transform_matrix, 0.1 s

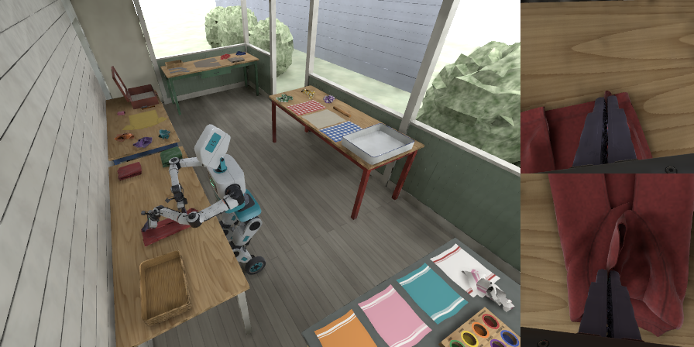R 397 -9 45, 0 20 -98, -18 -96 -19, 3. L 708 -57 35, 61 -27 -75, -12 -96 24, 3. Base. Camera 404 1414 1506, -32 -70 -64, -89 45 -5
right matrix: 0.983 -0.182 -0.004 0.397 -0.177 -0.964 0.199 -0.009 -0.040 -0.195 -0.980 0.045; gripper: 0.003
left matrix: 0.784 -0.123 0.609 0.708 0.056 -0.962 -0.266 -0.057 0.619 0.243 -0.747 0.035; gripper: 0.003
base: 0.000 0.000 0.000

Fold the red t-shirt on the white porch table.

right matrix: 0.977 -0.212 0.001 0.397 -0.207 -0.956 0.209 -0.007 -0.044 -0.204 -0.978 0.029; gripper: 0.000
left matrix: 0.783 -0.097 0.615 0.707 0.088 -0.961 -0.262 -0.056 0.616 0.259 -0.744 0.030; gripper: 0.005
